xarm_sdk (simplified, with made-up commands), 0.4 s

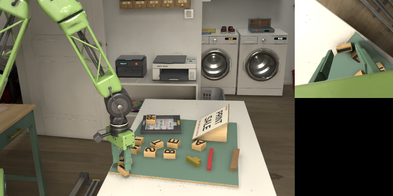R 588 -101 44, 0 0 -100, -27 96 0, 62. Base. Camera 284 -1084 651, 37 87 -33, 92 -40 -3
arm.set_servo_cartesian([588.1, -100.7, 43.9, 179.8, -0.1, -164.4])
arm.set_gripper_position(507)
base.move(0.0, 0.0, 0.0)

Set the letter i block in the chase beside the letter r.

arm.set_servo_cartesian([588.3, -100.9, 28.4, 179.8, -0.1, -164.4])
